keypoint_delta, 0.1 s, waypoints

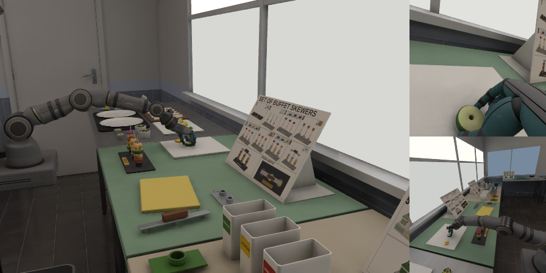R -76 448 1597, 18 91 38, 90 0 -43, 25, tips 13 12 104, 13 62 106, 6 37 58. Base. Camera 473, 0 25 97, 100 1 0

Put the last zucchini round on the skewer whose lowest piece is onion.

R499500501514501493487501506t500505500i501495499m500500500 B499501500
